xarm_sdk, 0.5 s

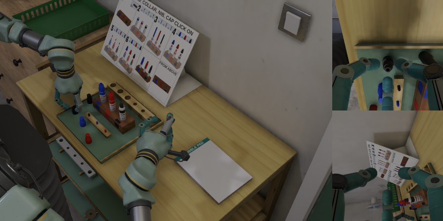R 517 -190 206, 84 52 -16, -38 35 -85, 39, tips 0 -28 146, 24 14 147, -24 14 147. L 428 193 49, 0 0 -100, 87 49 0, 29, tips 0 22 147, 19 -11 147, -20 -11 147. Base. Camera -2 -765 1065, 47 51 -72, 74 -67 1
right.set_servo_cartesian([517.0, -189.6, 205.5, -100.5, 29.7, -63.2])
right.set_gripper_position(235)
right.move_thumb(0.0, -27.6, 146.3)
right.move_index(24.1, 13.7, 146.7)
right.move_middle(-24.1, 13.7, 146.7)
left.set_servo_cartesian([427.6, 193.2, 49.4, 179.9, -0.1, 119.2])
left.set_gripper_position(171)
left.move_thumb(0.0, 22.2, 146.7)
left.move_index(19.1, -11.3, 146.9)
left.move_middle(-19.6, -11.3, 147.1)
base.move(0.0, 0.0, 0.0)

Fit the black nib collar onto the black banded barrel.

right.set_servo_cartesian([517.3, -189.7, 205.4, -100.5, 29.7, -63.2])
right.set_gripper_position(236)
right.move_thumb(0.0, -27.8, 146.3)
right.move_index(24.4, 13.8, 146.8)
right.move_middle(-24.4, 13.8, 146.8)
left.set_servo_cartesian([427.3, 192.7, 33.2, 179.8, -0.1, 119.2])
left.set_gripper_position(132)
left.move_thumb(0.0, 18.2, 146.7)
left.move_index(15.1, -8.3, 146.9)
left.move_middle(-14.6, -8.3, 147.1)
base.move(0.0, 0.1, 0.0)
